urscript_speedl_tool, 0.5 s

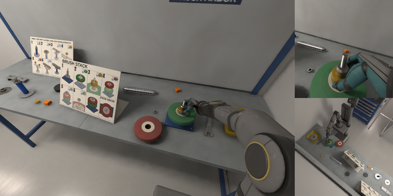R 191 517 472, -54 82 19, 32 -1 95, 44, tips 13 11 105, 18 67 105, 3 67 105. Base. Head 16 43. Camera 625, 0 68 73, 100 0 0

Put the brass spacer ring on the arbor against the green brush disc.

speedl(in_tool([0.001, 0.000, 0.000, -0.04, 0.00, 0.05]), a=5)
rq_move(98)
set_thumb([0.001, -0.038, 0.005])
set_index([0.001, 0.024, 0.002])
set_middle([-0.002, 0.018, 0.003])
set_base([0.000, 0.000, 0.000])
set_head([0.00, 0.00])
